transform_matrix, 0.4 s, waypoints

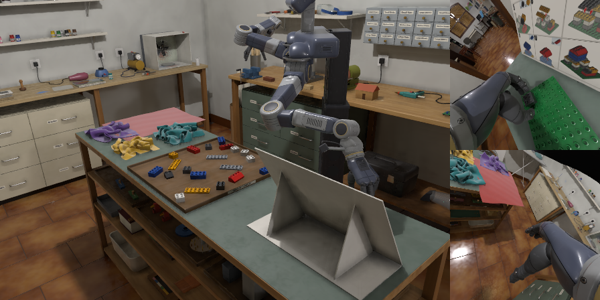R 302 -497 311, 0 0 -100, 100 0 0, 96, tips 15 -12 123, 21 106 124, 4 106 125, -13 107 122, -28 104 102. L -94 760 60, 0 0 -100, 42 -91 0, 41, tips 15 -19 124, 24 -75 125, 7 -75 125, -10 -41 63, -22 -39 58. Base. Camera 171 1853 707, 14 -91 -39, -99 -13 -5
right matrix: 0.001 1.000 0.001 0.302 1.000 -0.001 0.000 -0.497 0.000 0.001 -1.000 0.311; gripper: 0.096; thumb: 0.015 -0.012 0.123; index: 0.021 0.106 0.124; middle: 0.004 0.106 0.125; ring: -0.013 0.107 0.122; little: -0.028 0.104 0.102
left matrix: 0.907 0.422 -0.003 -0.094 0.422 -0.907 -0.003 0.760 -0.004 0.001 -1.000 0.060; gripper: 0.041; thumb: 0.015 -0.019 0.124; index: 0.024 -0.075 0.125; middle: 0.007 -0.075 0.125; ring: -0.010 -0.041 0.063; little: -0.022 -0.039 0.058
base: 0.000 0.000 0.000

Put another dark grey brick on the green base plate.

right matrix: 0.001 1.000 0.000 0.303 1.000 -0.001 0.003 -0.498 0.003 0.000 -1.000 0.311
left matrix: 0.949 0.314 -0.002 0.032 0.314 -0.949 0.001 0.677 -0.002 -0.002 -1.000 0.074; gripper: 0.043; thumb: 0.015 -0.018 0.124; index: 0.024 -0.076 0.125; middle: 0.006 -0.075 0.125; ring: -0.010 -0.040 0.066; little: -0.022 -0.039 0.059
